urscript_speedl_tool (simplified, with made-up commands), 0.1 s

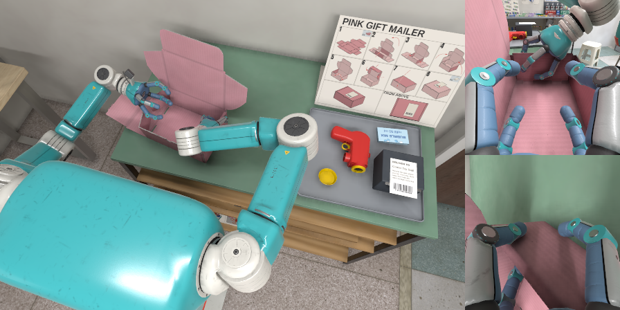R -64 853 523, 32 71 63, -67 64 -37, 53, tips 0 -33 123, 32 0 123, 0 33 123, -32 0 123. L -242 789 574, 89 10 -45, -25 -71 -66, 70, tips 0 42 123, 42 0 123, 0 -42 123, -42 0 123. Base. Camera 1723, -2 90 44, 100 2 0

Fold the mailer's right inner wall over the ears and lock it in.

right: speedl(in_tool([0.000, 0.000, 0.000, 0.00, 0.00, 0.00]), a=5)
right: rq_move(151)
right: set_thumb([0.000, 0.000, 0.000])
right: set_index([0.000, 0.000, 0.000])
right: set_middle([0.000, 0.000, 0.000])
right: set_ring([0.000, 0.000, 0.000])
left: speedl(in_tool([0.035, 0.039, -0.008, 0.00, 0.00, 0.00]), a=5)
left: rq_move(108)
left: set_thumb([0.000, 0.037, -0.003])
left: set_index([0.030, 0.000, 0.000])
left: set_middle([0.000, -0.025, 0.001])
left: set_ring([-0.025, 0.000, -0.001])
set_base([0.000, 0.000, 0.00])
